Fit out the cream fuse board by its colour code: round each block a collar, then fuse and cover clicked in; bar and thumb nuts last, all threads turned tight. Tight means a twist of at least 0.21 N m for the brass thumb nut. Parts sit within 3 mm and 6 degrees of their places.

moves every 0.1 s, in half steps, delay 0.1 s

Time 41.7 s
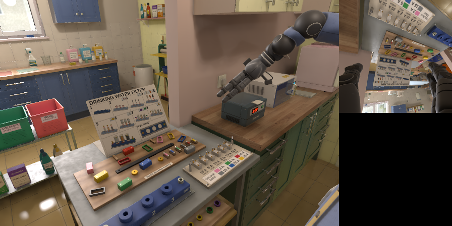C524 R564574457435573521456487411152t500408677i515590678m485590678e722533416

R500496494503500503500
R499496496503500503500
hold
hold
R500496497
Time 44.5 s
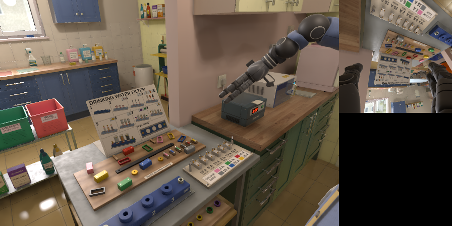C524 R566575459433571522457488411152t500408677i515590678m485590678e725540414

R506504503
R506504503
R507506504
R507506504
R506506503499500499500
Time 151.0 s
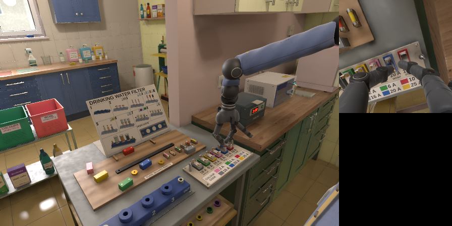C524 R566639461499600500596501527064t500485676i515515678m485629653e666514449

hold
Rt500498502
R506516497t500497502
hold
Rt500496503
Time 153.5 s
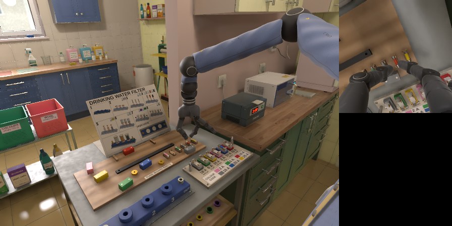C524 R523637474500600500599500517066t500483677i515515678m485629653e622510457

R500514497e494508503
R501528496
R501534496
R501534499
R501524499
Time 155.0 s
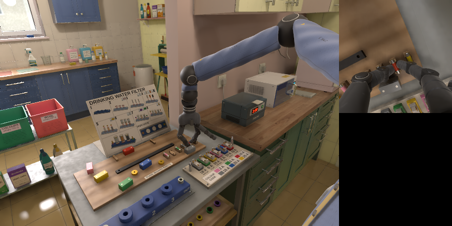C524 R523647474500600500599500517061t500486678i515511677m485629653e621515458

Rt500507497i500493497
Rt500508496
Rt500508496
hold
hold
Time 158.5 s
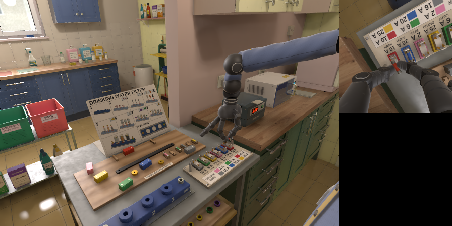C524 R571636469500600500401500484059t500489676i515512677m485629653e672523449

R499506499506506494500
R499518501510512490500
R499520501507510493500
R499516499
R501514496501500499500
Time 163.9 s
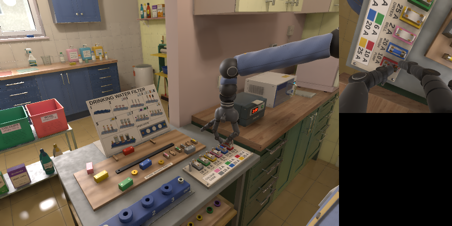C524 R568640469502600499413502549065t500485675i515515678m485629653e668526452

hold
R497530497
hold
Rt500499502
R497526497
R497510497e513504496
R497492497
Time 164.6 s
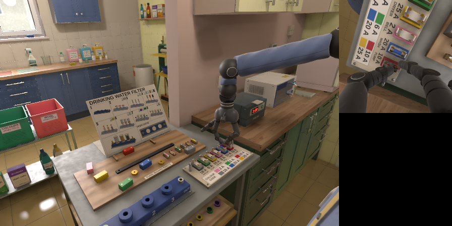C524 R568641469502600499413502549064t500485673i515515678m485629653e667526452

R497480497
R497468494503498503500
R479456488503494503500e487460496
R454456484501488501500e459446502
R425468480500482500500e431458514
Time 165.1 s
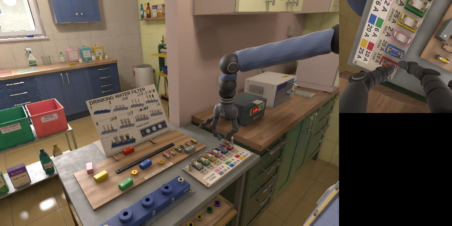C524 R565634468500600500411500546065t500484675i515515678m485629653e668522451

R405486478500476500500e410478521
R396498478500472500500e401482522
R396500475500472500500
R398496474500474500500
R398496474501474501500
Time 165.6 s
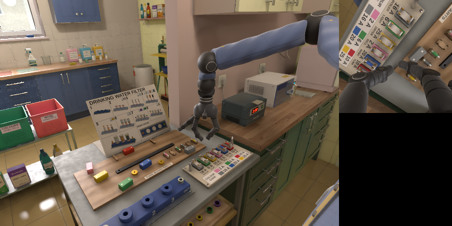C524 R539632463501600500403501525065t500484675i515515678m485629653e643513455

R398496474500472503500e405490506
R396498472499472501500
R396498475500474500500
R396500475501474501500
R403502476500474503500e409500493
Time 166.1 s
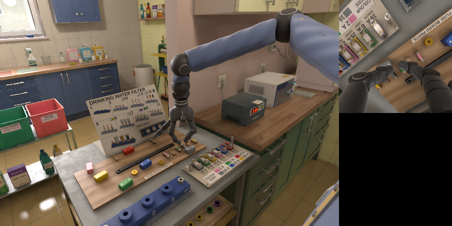C524 R511631457501600500400501499065t500484675i515515678m485629653e615510457

R413508478500476503500
R439518483501484501500
R467526488501490501500
R489518495
hold
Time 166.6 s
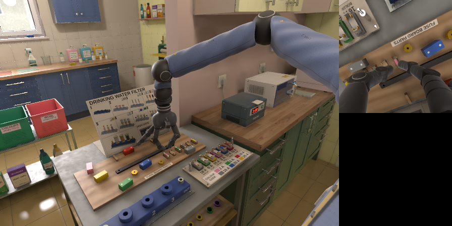C524 R494636453500600500401500483065t500484675i515515678m485629653e595511455

hold
hold
R497514497
R499530499500502500500
R500536497
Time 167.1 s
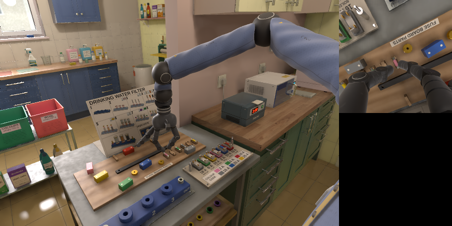C524 R494639453500600500401500483065t500484675i515515678m485629653e595513455

R500532497e493520504
R501526496
R500516497
R500508497
hold
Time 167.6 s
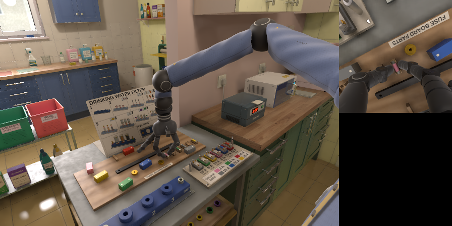C524 R494646453500600500401500484065t500484675i515515678m485629653e593518456

hold
hold
Rt500503501i500492497
hold
Rt500503501i500493497
Rt500504501i500493497
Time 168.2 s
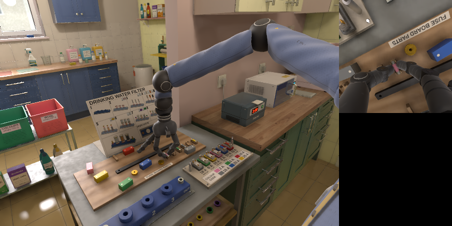C524 R494647453500600500401500484062t500486676i515511676m485629653e593518456

Ri500493497
Rt500505500
Rt500506499
Rt500507497
Rt500507496
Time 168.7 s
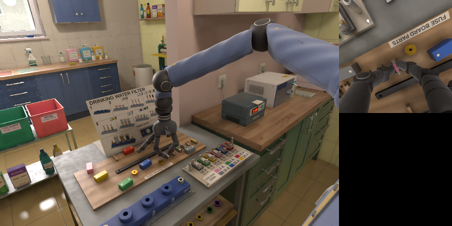C524 R494646453500600500401500484060t500487678i515511676m485629653e593518456

Rt500505497
Rt500504497
Rt500504497
R500496497t500504497
R500486497
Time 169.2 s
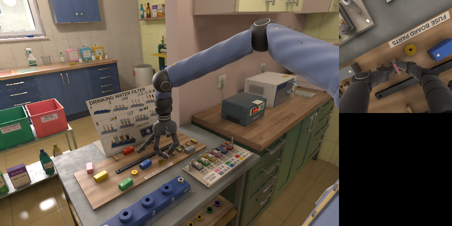C524 R494647453500600500401500484060t500487676i515511676m485629653e593518456

R501470499
R507448498t500505499
R517434497t500505500i500493497e523464494
R547440498e549466498
R578454500e578476503
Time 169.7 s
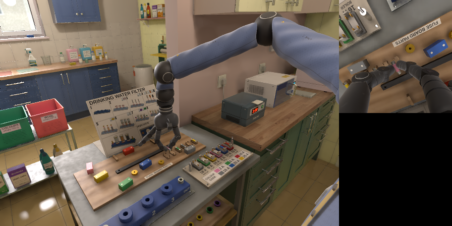C524 R497635453499600500401500484060t500488677i515511676m485629653e597512456

R599476501e596492507
R605490501e601502505
R608498501e600506502
R606498499e603510499
R603496499e602510495
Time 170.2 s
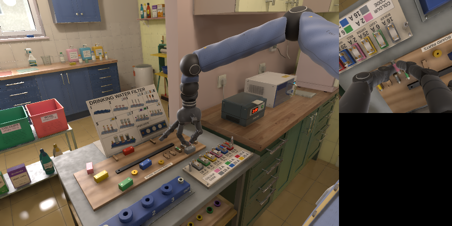C524 R524631454499600500401499484059t500488677i515511676m485629653e623509456

R605498501e603512491
R603500499e599512487
R592504500
R565514499
R538522498500498497500
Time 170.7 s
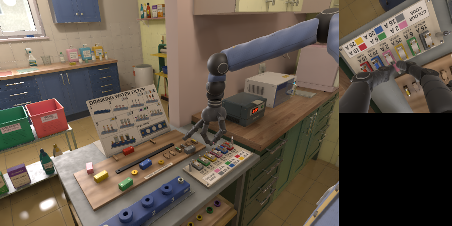C524 R551633454499600500401499484059t500488677i515511676m485629653e651511453

R514516497
hold
hold
hold
R501510499500510500500
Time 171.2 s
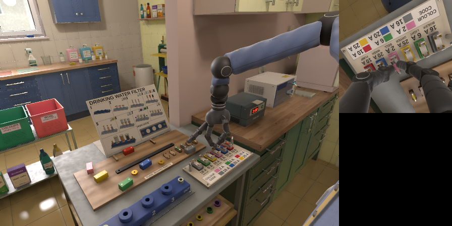C524 R554636454500600500401500483059t500488677i515511676m485629653e655514453

R500522500500516500500
R500522500500512500500
R499514499
R500512497
R500510497
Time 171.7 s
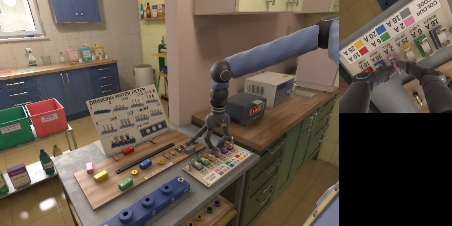C524 R554641455500600500400500491059t500488677i515511676m485629653e654517454

R501504496
R501500496
R501500496
R501502496
hold
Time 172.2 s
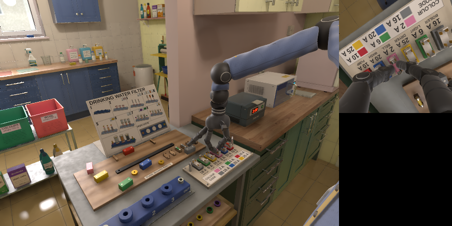C524 R554642454500600500400500491059t500488677i515510676m485629653e654518454

R500502497
hold
hold
Rt500495500i500504500
Rt500496499
hold
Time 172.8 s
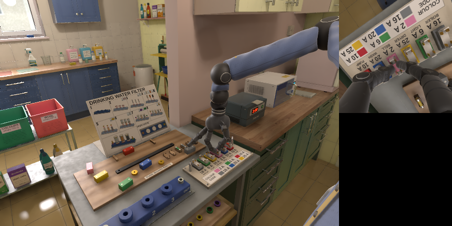C524 R554643454500600500400500491060t500487677i515511676m485629653e654518454

Rt500497500i500504500
Rt500499501i500502500
Ri500501500
Rt500501500i500499501
Ri500498501
hold
Ri500499501
Ri500500501
hold
R500494497
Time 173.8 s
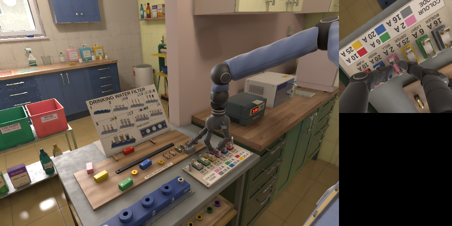C524 R554643454500600500400500491065t500484677i515515678m485629653e654518454

R500486497
R499476496e507488496
R493472496500506500500
R489476495500518500500
R484486496500544500500
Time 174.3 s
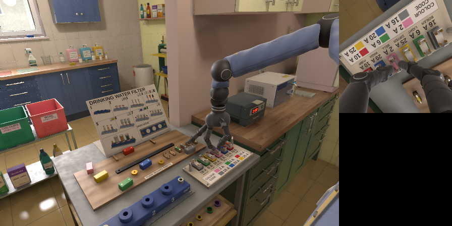C524 R553638454500600500400500495065t500484677i515515678m485629653e654516454

R484492499500566500500e490506504
R487496502500572500500e490506504
R493502502500564500500e497508503
R499508499500538500500
R500510497501514501500
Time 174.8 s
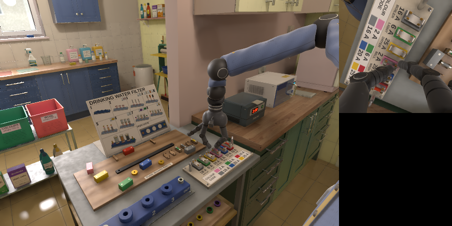C524 R550638455500600499412500548065t500484677i515515678m485629653e652516454

R500512497
R500516497
R499520499500498500500t500499500
R499524499t500498501
R499526499
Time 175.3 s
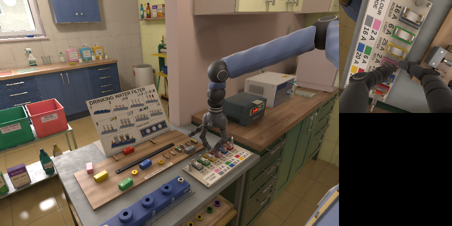C524 R551640455500600500414500550064t500485675i515515678m485629653e651518455

R499530499t500498501
R499532499
Rt500498502
hold
R499528499
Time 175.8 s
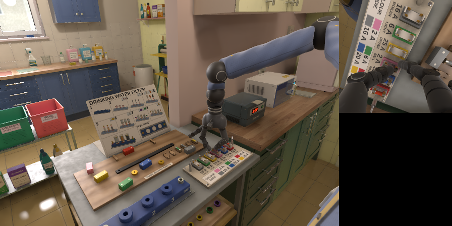C524 R551641455501600499414502550064t500485673i515515678m485629653e650518455

R499526499t500499502
R499510499
R499494499
R500482497
R500472497503498503500
R492460506501492501500
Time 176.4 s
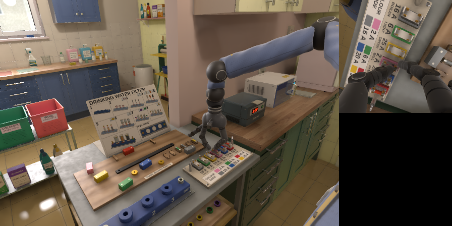C524 R550640455501600499414501550065t500484675i515515678m485629653e651518455

R481456520501484501500e487474496
R465466544500468500500
R453482563500454500500
R445494575500448500500
R443498576503446500500e437490508
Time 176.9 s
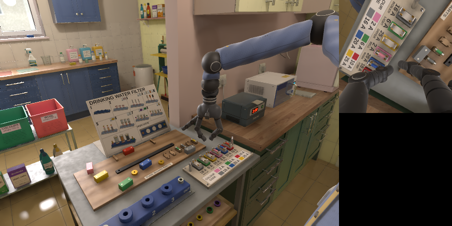C524 R544632464500600499404500529065t500484675i515515678m485629653e646513455

R449502570503448500500e435490507
R454506559501454501500e444500507
R470518540501468501500e461510506
R485526522503484500500
R494518506503494500500
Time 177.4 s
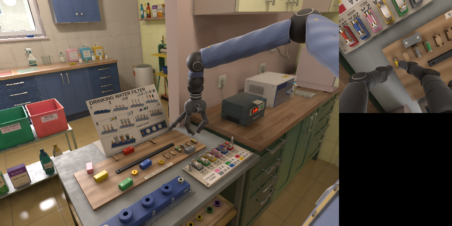C524 R531634482500600499401500487065t500484675i515515678m485629653e630511456

hold
R500496494501500501500
hold
R500500497
R499514499
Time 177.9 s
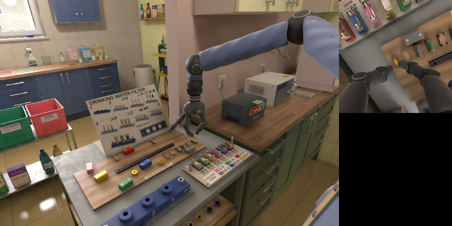C524 R531636483500600500401500484065t500484675i515515678m485629653e629512457

R500530497
R500536497
R500532497
R499524496
R499516496
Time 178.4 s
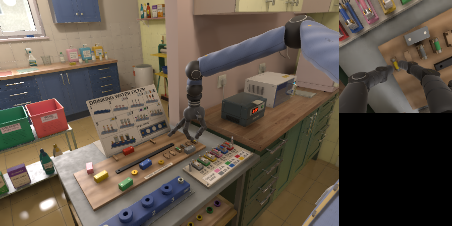C524 R530644483500600500401500484065t500484675i515515678m485629653e628517458

hold
R500500497
hold
hold
Rt500503501i500492497
hold
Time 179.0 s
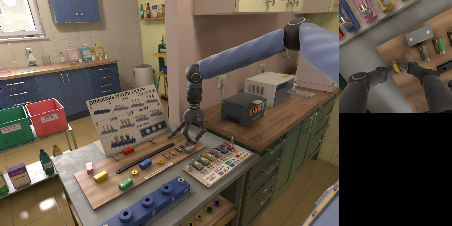C524 R530647483500600500401500484065t500484675i515514678m485629653e627518459

Rt500503501i500493497
Rt500504501i500493497
hold
Rt500505500i500493497
Rt500506499
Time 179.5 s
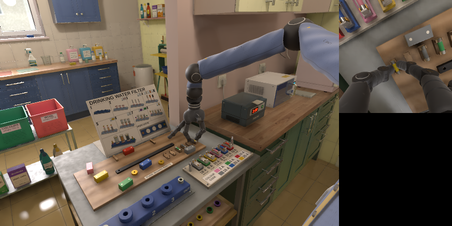C524 R530646483500600500401500484061t500486678i515511676m485629653e627518459

Rt500507497
hold
Rt500504497
Rt500502497
hold
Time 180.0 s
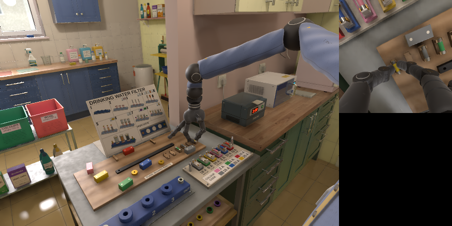C524 R530647483500600500401500484060t500488677i515511676m485629653e627518459

R500496497
R500484497
R501468496t500504499e501484496
R503446491t500505500e507472493
R507432479i500493497e517470491
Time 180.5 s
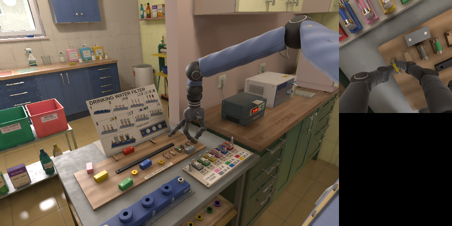C524 R531643483500600500401500484060t500487676i515510676m485629653e628516458

R519438449e532474489
R532456420e546480489
R539478404e549494492
R539492399e544504495
R538500400e538506495
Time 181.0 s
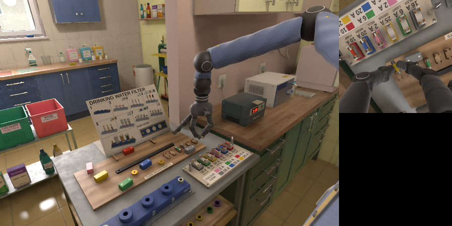C524 R538631465499600501401500484060t500487677i515510676m485629653e638509455

R536504407e534506497
R526516430e521512501
R516522457
R507518479
hold
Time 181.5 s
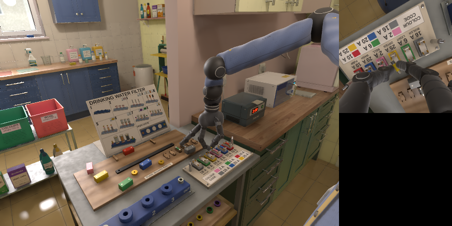C524 R545635447500600501401500484060t500487678i515510676m485629653e645511454

hold
hold
R500508497500508500500
R500520500500516500500
R500522500500512500500
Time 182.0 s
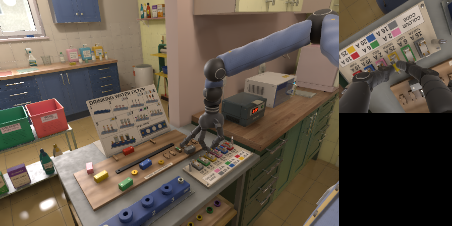C524 R545637447500600500401500488060t500487678i515510676m485629653e645512455

R499516499
R499512496
R499510496
R501506496
hold
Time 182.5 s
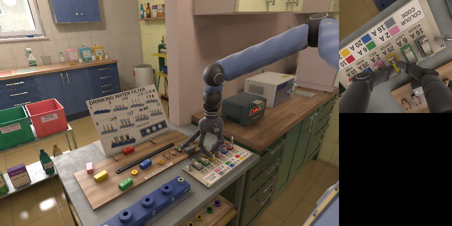C524 R545642447500600500400500491060t500487678i515510676m485629653e644515456

R501500496
R503500494
R501502496
R500502497
hold
